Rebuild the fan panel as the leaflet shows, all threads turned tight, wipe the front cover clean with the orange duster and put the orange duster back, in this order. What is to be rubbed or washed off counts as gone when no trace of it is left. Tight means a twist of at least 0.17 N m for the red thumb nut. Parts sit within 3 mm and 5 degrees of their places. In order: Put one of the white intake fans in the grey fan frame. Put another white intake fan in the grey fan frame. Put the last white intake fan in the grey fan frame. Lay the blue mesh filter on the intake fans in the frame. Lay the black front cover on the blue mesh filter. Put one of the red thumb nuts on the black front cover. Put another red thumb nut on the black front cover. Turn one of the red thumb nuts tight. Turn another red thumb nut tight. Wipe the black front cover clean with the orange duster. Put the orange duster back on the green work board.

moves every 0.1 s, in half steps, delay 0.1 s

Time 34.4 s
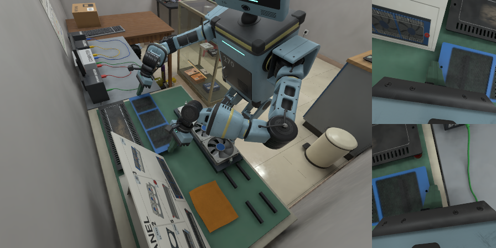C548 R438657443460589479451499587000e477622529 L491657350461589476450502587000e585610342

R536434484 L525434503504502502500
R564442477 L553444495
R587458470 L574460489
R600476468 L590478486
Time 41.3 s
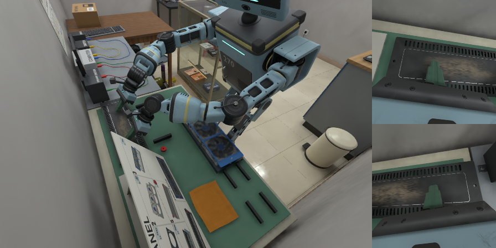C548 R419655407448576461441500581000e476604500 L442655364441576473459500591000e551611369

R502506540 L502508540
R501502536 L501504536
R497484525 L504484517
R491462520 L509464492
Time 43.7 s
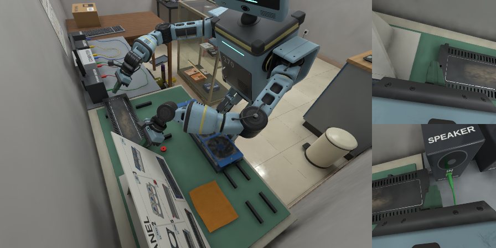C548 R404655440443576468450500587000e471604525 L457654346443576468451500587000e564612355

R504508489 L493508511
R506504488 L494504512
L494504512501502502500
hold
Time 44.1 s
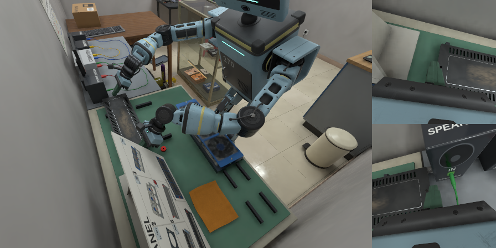C548 R404656439442575469451499587000e471604524 L456656346443575467450501587000e563612356

hold
R507478489 L495478509
R511452491e495470507 L499452511
R530434502 L517434525
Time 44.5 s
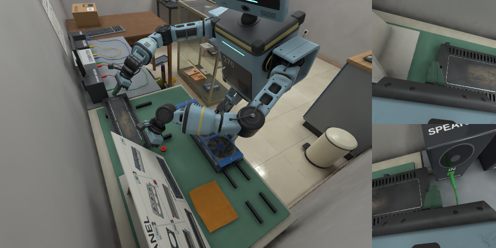C548 R404656439442576469451498587000e471604524 L456655346444576467450501587000e563612355

R554440515 L542440538
R574458525 L562458548
R588476529 L576476552
R599488523 L585488544
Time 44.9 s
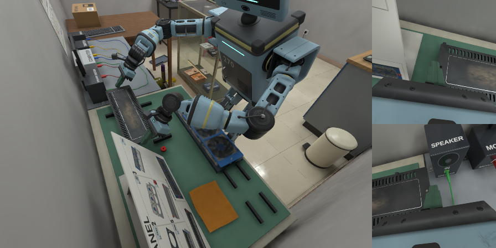C548 R413644444442575469451498587000e470598534 L465643351443575466450501587000e570608349

R601490510 L588490532504502502500e567496466
R605492492 L591494514
R604494479 L591496501
R603498468e495500475 L591500491
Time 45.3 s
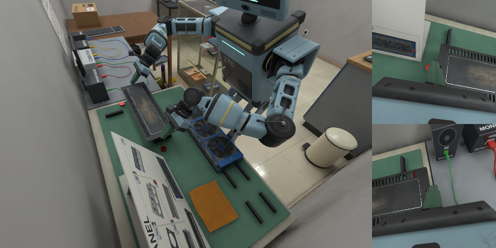C548 R433642448442575469451498587000e472597542 L485641356443575466450501586000e585608342

R601498462e494500461 L590498484
R602498461e495504453 L589496479
R602496461496498498500 L587498481504504502500
R601496459 L587498481
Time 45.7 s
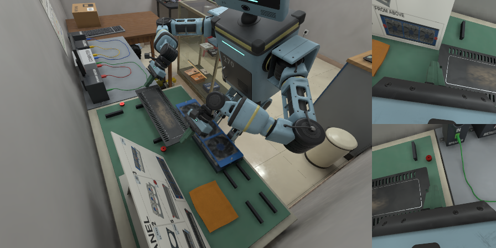C548 R456642442442575469451498587000e470599533 L508641349444575466450501586000e611605335

R601498459 L589500479
R602498461 L589498479
R602496461e507506420 L587498480
R602496461e510500414 L590498481
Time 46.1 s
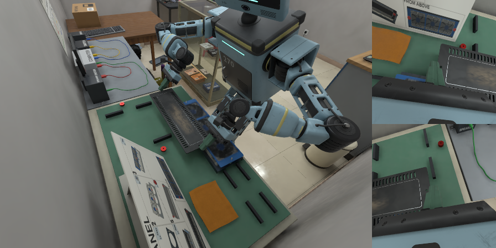C548 R477642435442575469452498588000e471601517 L528641342444575466450501587000e635598336

R602496461e515478408 L589500482
R599500463e520454404 L587502483
R590504468e525440407 L580506487
R575510475e526456424 L564512497
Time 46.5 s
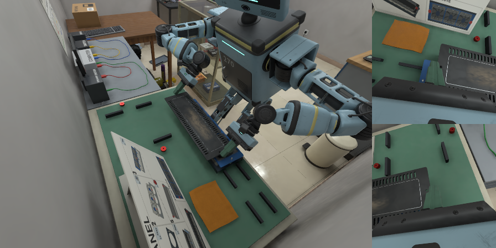C548 R497643429442575469452498588000e475593498 L548642336443575466450502587000e656586344

R559512483e524472444 L547514503504504502500
R535508489e516484466 L523510509
hold
L496500514
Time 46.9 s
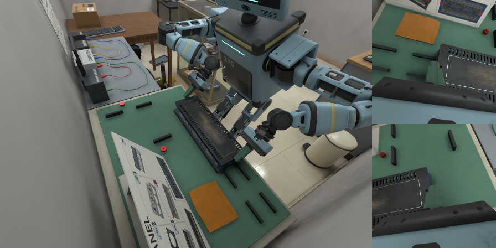C548 R506645427442575470452498588000e478589490 L558644334443575466450501587000e662582349

R505496493496498498500
hold
hold
L492498512
R502498493 L490500513
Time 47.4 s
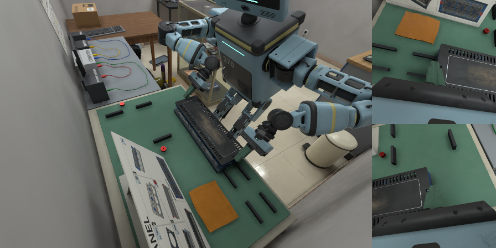C548 R506645427442576470452498588000e478589490 L558644334443575466450501587000e662582349

R502504493 L491506515
R505510493 L493512513
R508514494 L494516512
R506516492 L494516512
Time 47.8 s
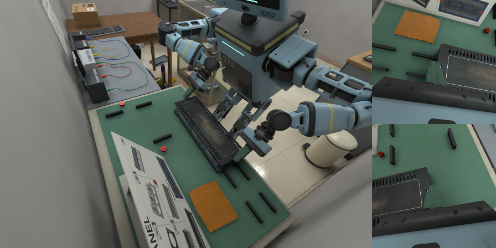C548 R506647427442576470452498588000e478590490 L557646334444575466450501587000e661583348

R505510493 L493510513
L494504515
hold
hold
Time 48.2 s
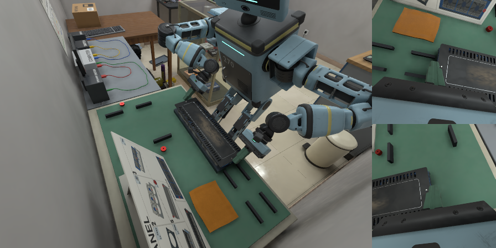C548 R506649427442576470452498588000e478591490 L557648334443575466450501587000e661583348

R499494506 L500498500
R490486516 L504492492
R471466516499498498500 L495472494502502499500
R454452507500498497500 L474458506503502497500
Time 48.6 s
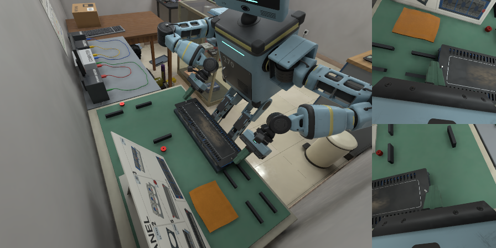C548 R505648429443575468451499587000e477591493 L557647333442575468451500587000e662582348

R427466503502498496500e479466563 L443470518503502495500
R406490502503498495500 L419492527504500492500
R395500501505496493500 L410502532504500492500
R395502501504496492500 L411504534504502492500
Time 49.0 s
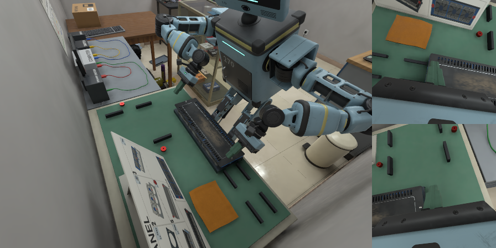C548 R490641430445577469450499586000e472585506 L546642337445578470452500588000e652589342

R398500501502496493500e491494556 L413504535504502492500e388546470
R399500502503496495500 L413504535504502492500e387536479
R398500501503496495500 L413504532504502492500
R396502502503496495500 L411506534504500492500
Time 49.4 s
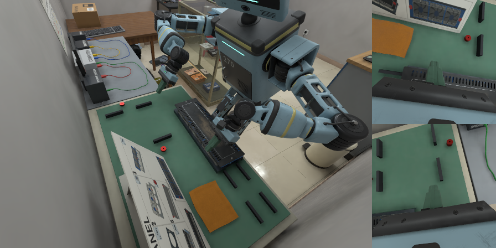C548 R467641430450581469447499585000e470584519 L527643344450582474454500589000e627600335

R396502502503496495500 L411504534504500492500
R398500501503496495500 L413504535504502492500
R398502501502496493500e500502497 L414504534504502492500
R403506501 L417504531504502492500
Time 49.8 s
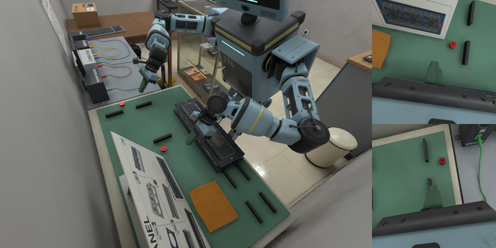C548 R441641430456585471444500583000e470585522 L505644353456587478455500589000e597606337

R419514502502498499500 L429504527503502495500
R439520501502498499500 L448504522502500496500
R467512498 L473500511
R492504499
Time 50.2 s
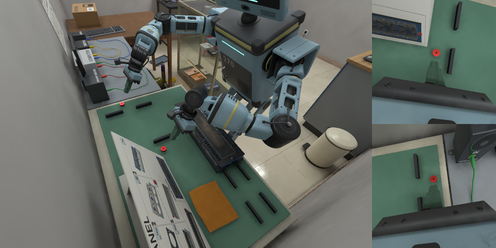C548 R425644430458586471443500582000e470587520 L492645358460589480455500589000e584607342

hold
hold
R499502498500492500540 L496504498500500500540
R496506495500482500540 L492508496500500500540
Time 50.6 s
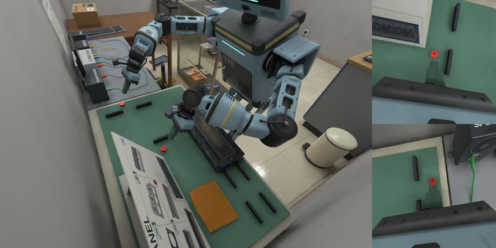C548 R424644430458586470443500582000e470588519 L491645358460589480455500589000e583607342

R495508494500474500540 L491512495500502500540
R495508494500468500529 L489514493
R495510494500466500500 L487516493
R496512493502466499500 L484518493
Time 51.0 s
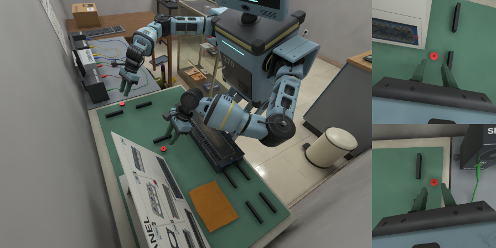C548 R423646429464586463429500570041e470590521 L489647357460589480456500590042e582608343

R494510492500466500500 L481522492
R495510491500466500500 L482524491
R495512494500466500500 L485522491
R496510493500466500500 L489520493
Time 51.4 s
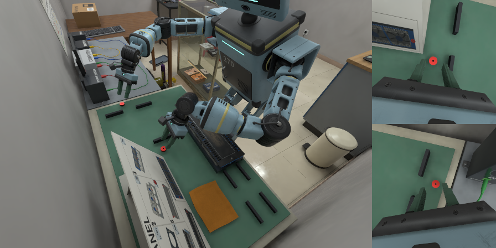C548 R422648427475586456413500549042e470593520 L485652355460589480456500590041e580610344

R496512495500466500500 L492520496e494500502
R496510495500464500500 L493518498
R496510495500466500500 L496516498
R495510494500466500500 L497518500
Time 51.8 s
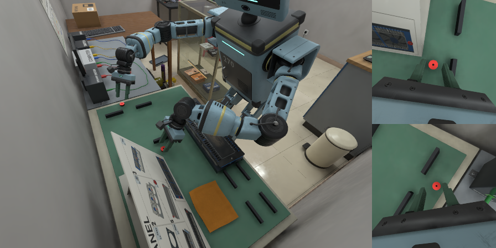C548 R421651426487586451403500525042e471597517 L483656354460589480456500590041e579611345

R495514494502464499500 L499514498
R496518495500466500500 L499510498
R498526494500472500500 L502508499
R498536494500478500500 L500508500
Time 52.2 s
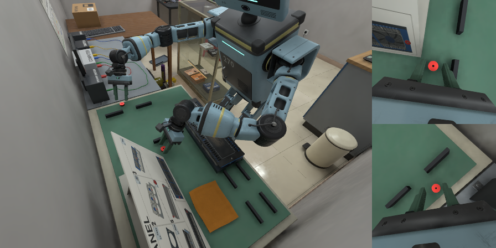C548 R420653424501586449400500499042e472600509 L482659354460589480456500590041e578612346

R501534494500488500500 L500508500
R500526497 L500508500
R500514500
hold
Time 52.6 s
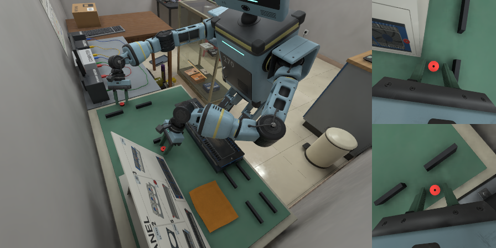C548 R420661423506586450401500488042e475604500 L482661354460589480456500590041e579613346

hold
hold
R500500500500500500460 L500500500500500500460
R500500500500500500460
R500500500500500500463
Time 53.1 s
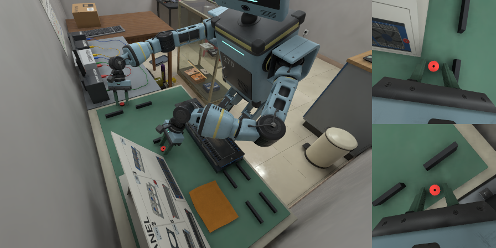C548 R420661424506586450401500489037e475604500 L482661354460589480456500590040e579613346

hold
hold
hold
R500486500 L500490500
R500460500 L500470500
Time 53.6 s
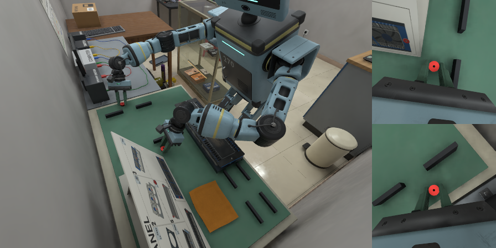C548 R420661424506586450401500488024e475604500 L482661354460589480456500590024e579613346

R503432500 L500446500
R512414498500502500500 L504428499
R526424497500508500500 L513430497502498499500
R546454496500514500500 L526448491502496499500
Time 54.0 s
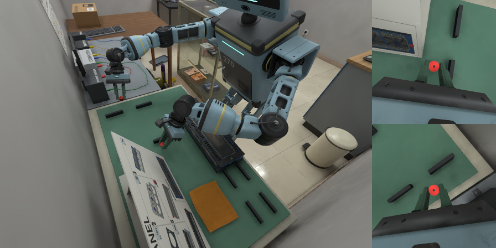C548 R421648423505586450401500489024e473598505 L483650354460589480456500590024e578609345

R559480496500516500500e486480563 L540466488500494500500
R570490494500520500500 L551476484500492500500
R586494495499524498500 L568490478500490500500
R597498493499528498500 L581498476500490500500
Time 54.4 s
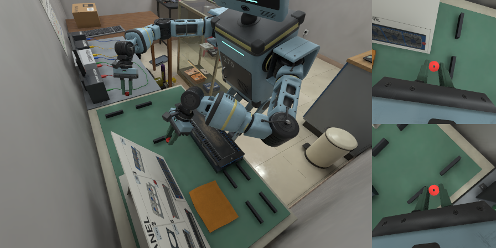C548 R435641422497586450400499505024e470591522 L493641351461589478451500587024e589605339

R602500492500528500500 L585500475500490500500
R602500492500528500500 L585500475500488500500e579486482
R600500493500530497500 L584502476502488499500
R597498493500530497500 L584502476502488499500
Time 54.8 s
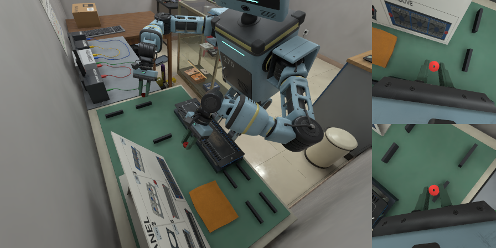C548 R455641421487586450403499523024e470588525 L510641346462589475444500583024e602604336

R599502494500528497500 L585502475502488499500
R599500492500528500500 L582498474500490500500
R599500492500530500500 L582500474500490500500
R599500494500530500500 L584502476500488500500
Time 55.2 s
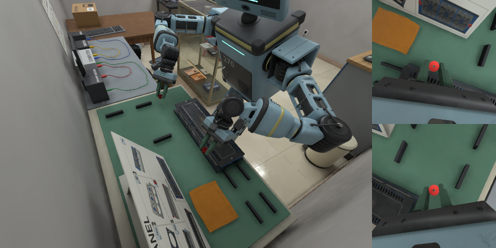C548 R477641420478586454410500544024e470586520 L528641340465589472438500578024e621600335

R599502494500528500500e511494431 L584506476500490500500
R590506494500522500500e514496432 L573508479499494498500
R573514495502512499500e514504445 L556512483
R547514498 L534510491502498499500
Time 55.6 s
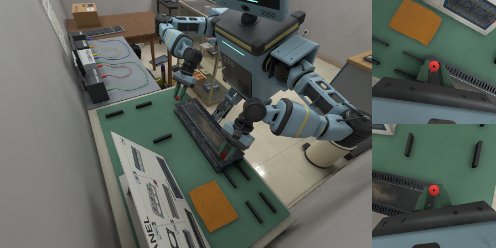C548 R498641419469586459421500561024e473585505 L546642335467589469432500573024e639595337

R517508499 L513506497
R503502500 L503502500500500500500
hold
hold
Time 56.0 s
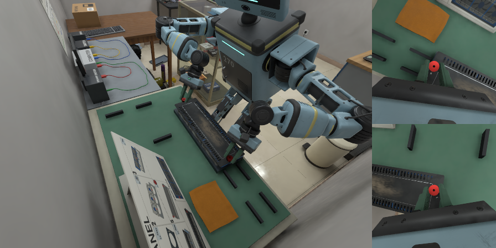C548 R504643418469586460422500562024e474586500 L550644334467589469432500573024e644592339

R508502509 L511502507
R515504519 L519502513
R515506521 L518502516
R510506515 L514506514
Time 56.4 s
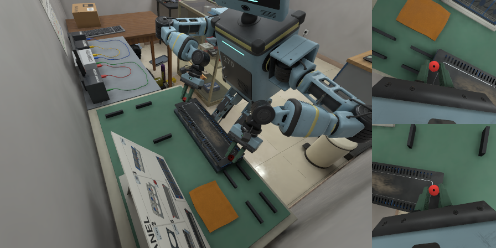C548 R506644421469586460422500562024e474587501 L553644336467589469432500573024e647591340

R505508506 L508510506
R501512502 L504510502
R500514500 L500512500
R500512500 L500512500
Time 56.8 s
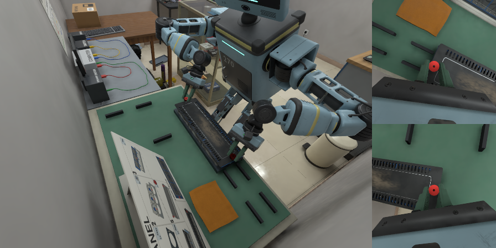C548 R507646422469586460422500562024e474588501 L555646337467589469432500573024e648591340

hold
R500502500 L499504498
hold
hold
R500500500500500500515 L500502497500500500515
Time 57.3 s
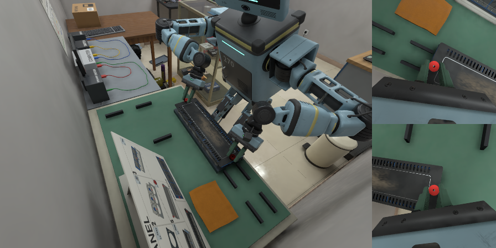C548 R507647422469586460422500562024e474589501 L555647338467589469432500573024e648591340

hold
hold
hold
R500500500503500497500 L500500500503500495500
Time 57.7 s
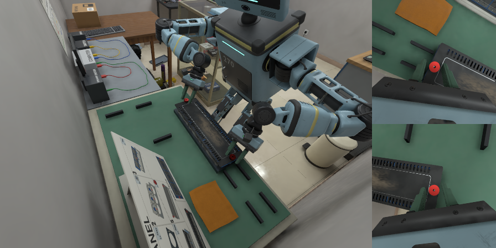C548 R507647422469586460422500562039e474589501 L555647337467589469432500573039e648591340

R500502500509500492500 L500502503510500490500
R500502500516500487500 L498502501517500483500
R501502502523500484500 L500504500522500477500
R501502502526500481500e504488486 L501504502524500473500
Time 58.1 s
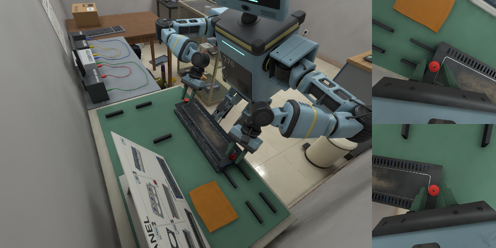C548 R507648422474590466422500562039e474589501 L555648338474594476432500573039e644593339

R501502502526500479500 L503502503526500471500
R501500502526500479500 L503500503524500475500
R504502502526498479500 L503500503519500479500
R504500502523498481500 L501500502511500486500
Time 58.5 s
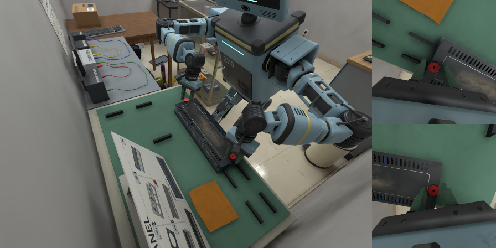C548 R508648423490599488421500562039e475588496 L555648338495600496432500573039e633597336

R501500502519500485500 L500500500505500493500
R501500502514476491500 L500500500502476499500e499492498
R500500500506434498500 L500500500500436500500
R500500500502406499500 L500500500498410501500
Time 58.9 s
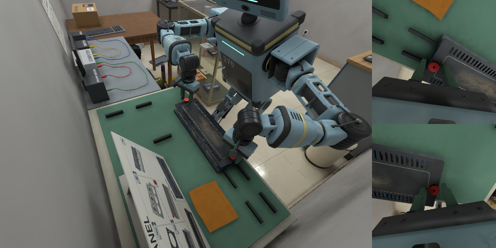C548 R508648423500600500417500555039e476588494 L555648338500600500427500568039e632597336

R500500500500398500500 L500502500498402501500
R500500500500396500500 L500500500500400500500
R500500500500396500500e500494500 L500500500500398500500
R500500500499396498500 L500500500500400500500
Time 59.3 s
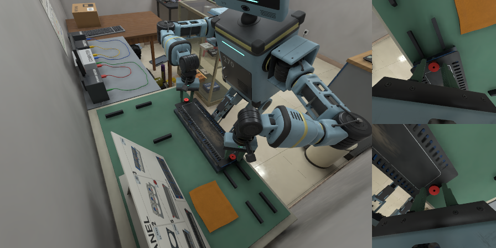C548 R508648423500600500403500474039e477588493 L555648338500600500400500493039e632597336

R500500500499396498500 L500500500500402500500
R500500500500396500500 L500500500500400500500
R500500500500396500500 L500500500499400498500
R500500500500396500500 L500500500499422498500
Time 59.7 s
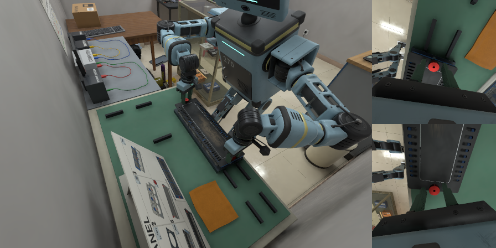C548 R508648423500600500450500413039e476589494 L555648338500600500432500426039e631598336

R500500500500396500500 L500500500498462501500
R500500500500396500500
R500500500500396500500e502494499 L500500500
R500500500500398500500
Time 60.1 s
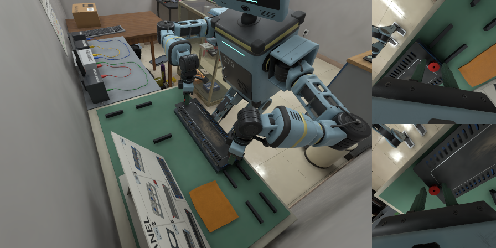C548 R508648423500600500518500402039e476589494 L555648338500600499454499411039e632598336

R500500500500396500500
R500502500502396499500
R500500500500398500500
R500500500500396500500
